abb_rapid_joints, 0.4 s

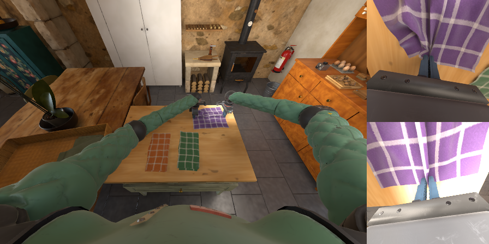R joints 65 40 -92 67 78 -66 -69, 891 -362 794, 0 0 -100, 99 17 0, 8. L joints 52 4 -66 58 48 -84 -43, 874 -97 794, 1 0 -100, -100 0 -1, 2. Torso joints 855. Base. Head 0 50. Camera 143 -4 1609, 64 0 -77, 0 -100 0
T_ROB_R: MoveAbsJ [65.3,39.5,-92.0,67.3,77.8,-65.9,-68.9], vmax, fine, tool0;
T_ROB_R: g_MoveTo 7.5;
T_ROB_L: MoveAbsJ [52.1,4.4,-66.2,57.6,47.6,-83.8,-42.9], vmax, fine, tool0;
T_ROB_L: g_MoveTo 2.2;
Set_torso [854.5];
Set_base [0.0,0.0,0.0];
Set_head [-0.1,49.9];

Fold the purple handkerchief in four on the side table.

T_ROB_R: MoveAbsJ [65.2,39.5,-92.0,67.1,77.9,-66.0,-69.0], vmax, fine, tool0;
T_ROB_R: g_MoveTo 6.8;
T_ROB_L: MoveAbsJ [52.1,4.3,-66.2,57.2,47.6,-83.7,-43.0], vmax, fine, tool0;
T_ROB_L: g_MoveTo 0.0;
